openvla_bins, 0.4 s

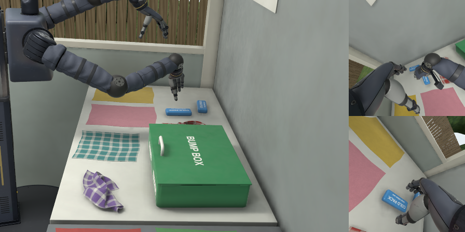R 2 -106 2070, 11 90 41, -9 -40 91, 81, tips 15 -1 125, 21 95 126, 4 95 125, -12 96 122, -28 96 106. L -95 -362 1930, -8 92 39, -94 7 -34, 96, tips 15 12 123, 21 -106 124, 4 -106 125, -13 -107 122, -28 -104 102. Base. Camera 832, 8 -92 -39

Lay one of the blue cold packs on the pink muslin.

133 129 143 128 119 122 216 128 128 128 128 128 128 128 128 128 128 128 128 128 128 128 128 128 128 128 128 128 255 128 128 128 128 128 128 128 128 128 128 128 128 128 128 128 128 128 128
